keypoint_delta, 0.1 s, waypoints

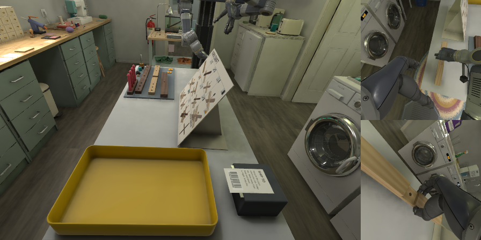R 192 419 1108, 0 94 -34, 100 0 2, 34, tips 16 23 124, 24 72 125, 6 72 124, -9 40 60, -21 40 53. L 273 165 1299, -51 86 3, -54 -35 76, 96, tips 15 12 123, 21 -106 124, 4 -106 125, -13 -107 122, -28 -104 102. Base. Camera 1276, 4 58 81, 100 -6 0

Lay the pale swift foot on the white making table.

R500500500514500501486500500t503535487i498482495m500484494r500500498l500501498 L500500500500500500500500500 B500500500
